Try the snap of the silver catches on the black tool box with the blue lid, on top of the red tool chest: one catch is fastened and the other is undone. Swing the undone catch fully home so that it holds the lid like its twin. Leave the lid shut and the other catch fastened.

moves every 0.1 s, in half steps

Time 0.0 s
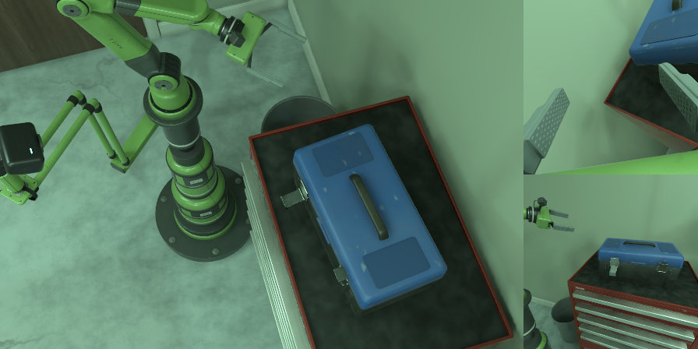C566 R509804457589528463454540421104

hold
R491506481508510501500
R477516451520524505500
R461530418535542508500
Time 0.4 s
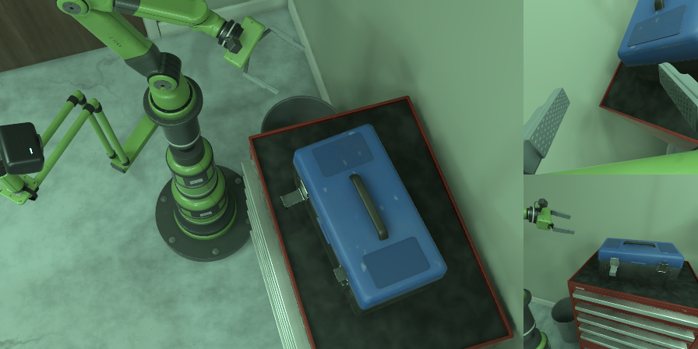C566 R506806451584534457445546430104

R449542395549556509500
R446554385557564508500
R446558381563566506500
R450562385564564500500
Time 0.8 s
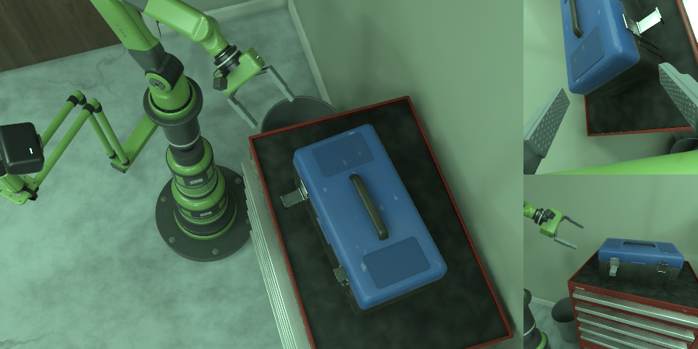C566 R495816428560558444423561481104

R459566388566562492500
R469570392565558484500
R483574395565552478500
R498572404558544472500
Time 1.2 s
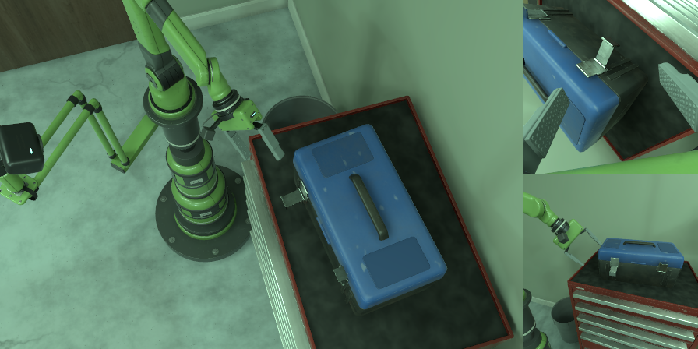C566 R490829409548574453432565533104

R515572415550536469500
R524562432538528469500
R529550448528520474500
R522528471517512485500
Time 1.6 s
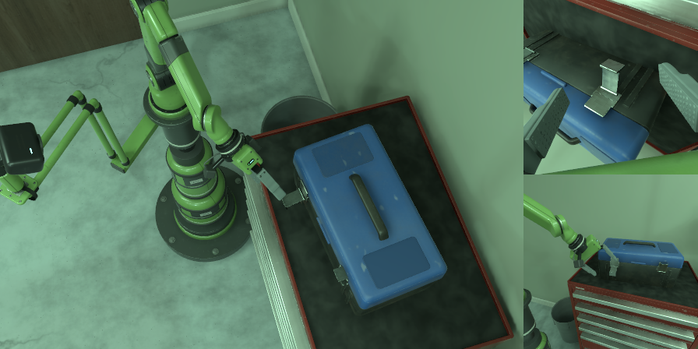C566 R495842394555576465456562565104

hold
R502502498
hold
hold
R521520489500500498500
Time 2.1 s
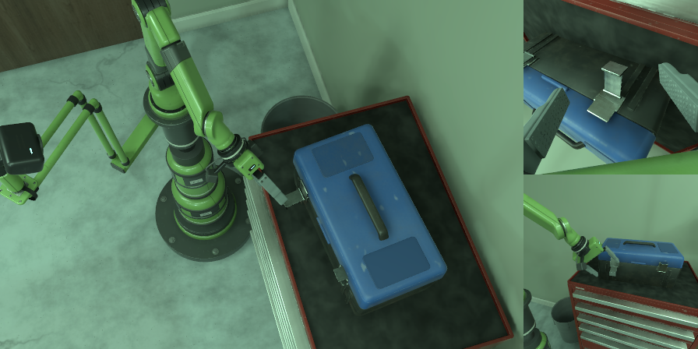C566 R496843393556576466458561567104

R541538477
R548544473
R542532475498498500500
R536520476
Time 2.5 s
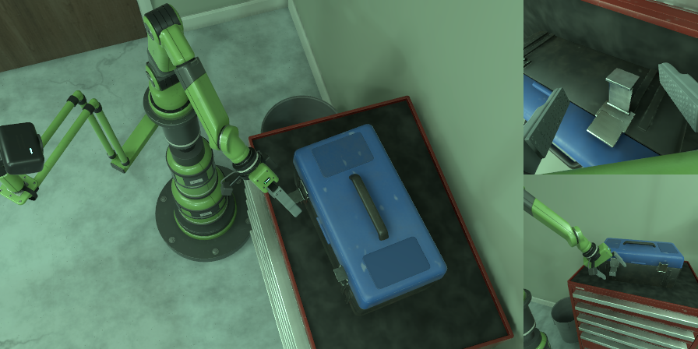C566 R505851387556575466457562566104

R531512476
R519498479
R507488482
R499478488
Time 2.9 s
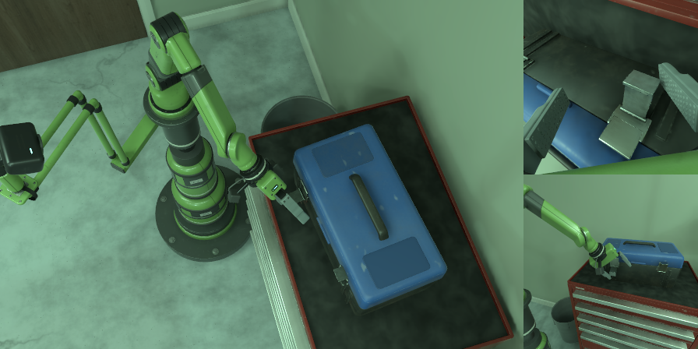C566 R508850384557575466457562566104

R493472492498498500500
R496466496496496502500
R500464500494494502500
R508464503492492503500
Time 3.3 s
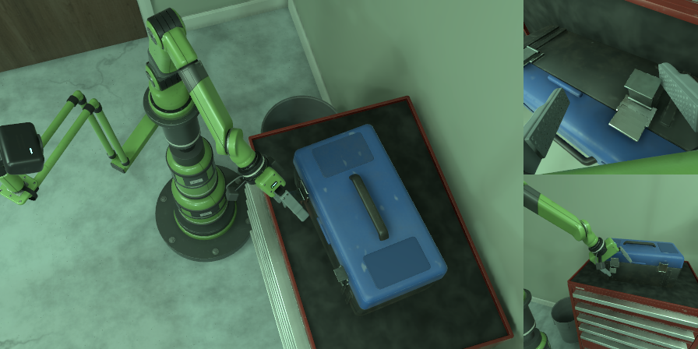C566 R507844383556576466454563563104

R512464505490488505500
R519466509488484507500
R523466513484480507500
R527468518481476509500
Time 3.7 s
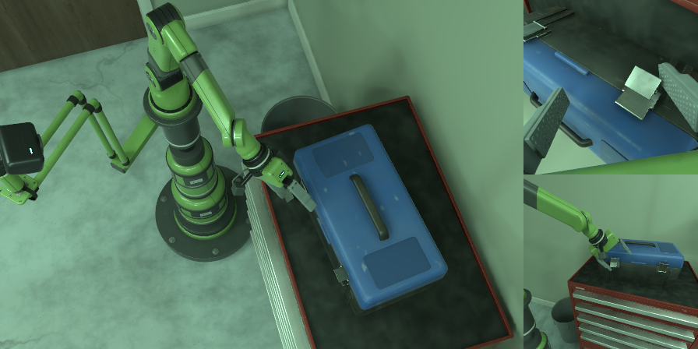C566 R511837385556576466444565551104

R531472522477470512500
R534478528471464516500
R534484530469460518500
R520498523479472511500
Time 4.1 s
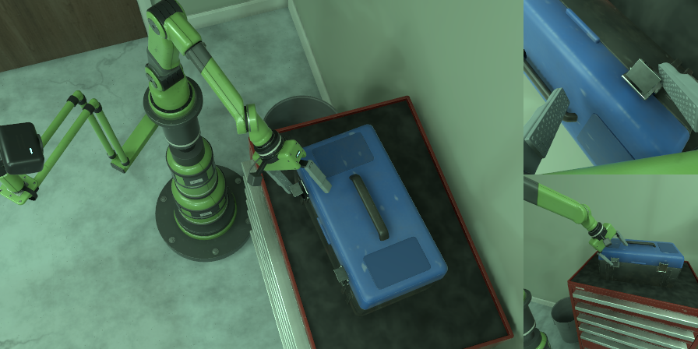C566 R517834390556575466429565526104

R503514510490488505472
R494522504
R492522503500500500460
R494514500502500500460
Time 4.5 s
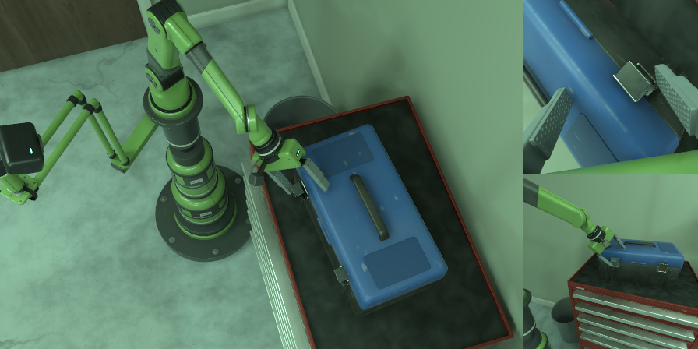C566 R517837392556575465426564519096

R498506500502500500462
hold
hold
hold
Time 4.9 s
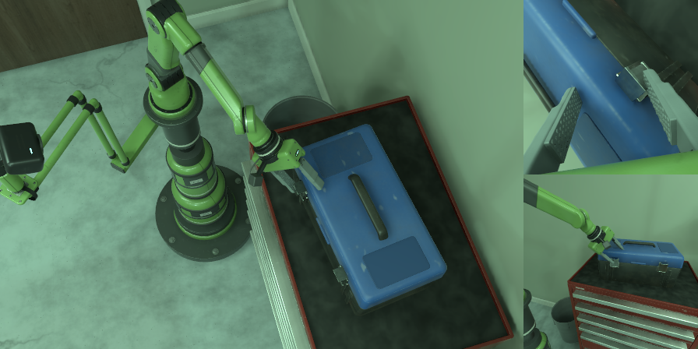C566 R517836392558573465428566520069

hold
hold
R496510502500498506516
hold
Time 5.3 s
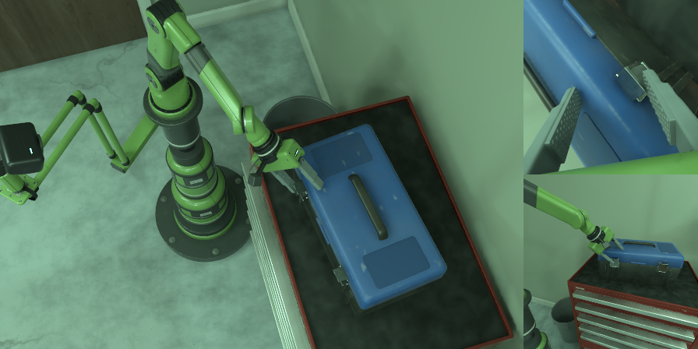C566 R517836392559573465428567519069

hold
hold
R500504500502500504500
hold
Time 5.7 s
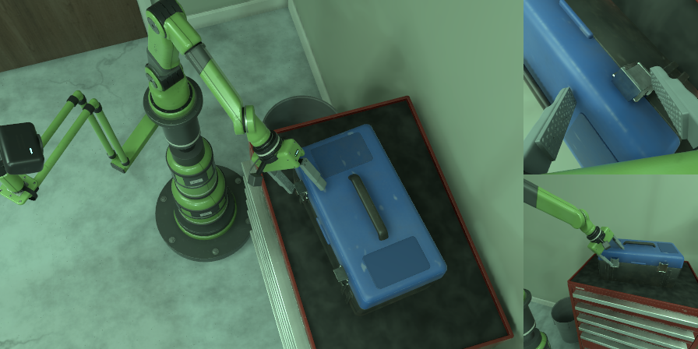C566 R516837392557574466427565519085

R496498498502500502519
R488490497500500502500
R474474494
R455464493
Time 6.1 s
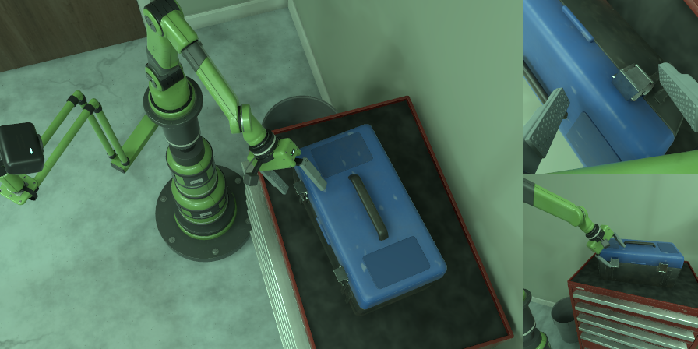C566 R513834391557575466426565519104

R443458492
R437458490
R443460492
R453468493
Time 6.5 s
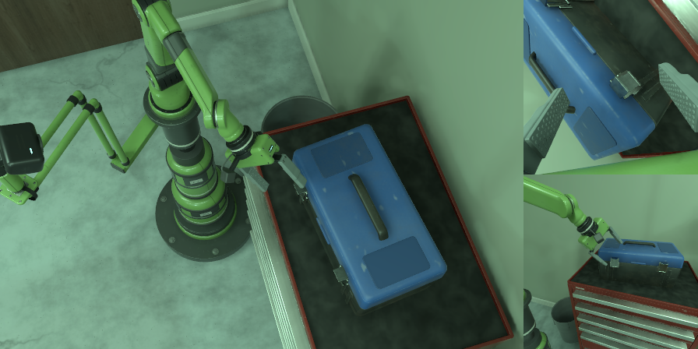C566 R502826390557575466426565519104

R472482496
R488492497
hold
R500500500
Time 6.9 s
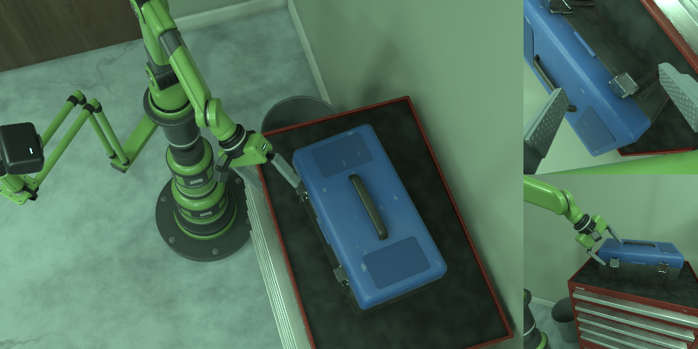C566 R498824389557575466426565519104

hold
hold
hold
hold
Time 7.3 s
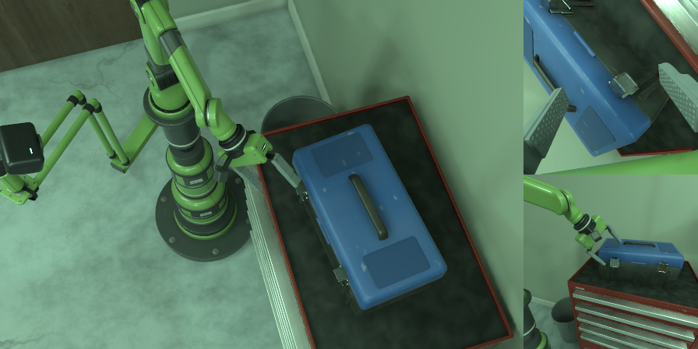C566 R498824389556575466426565519104

hold
hold
hold
hold
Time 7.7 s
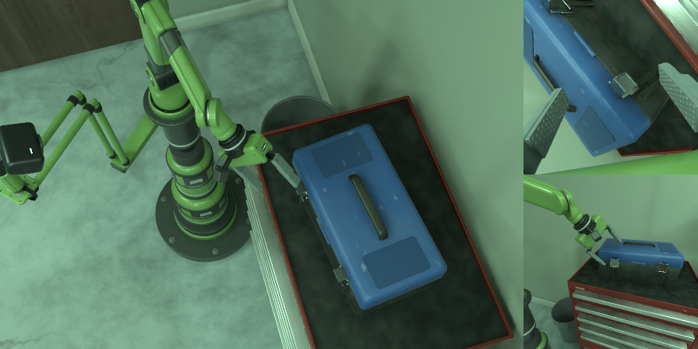C566 R498824389556575466426565519104

done
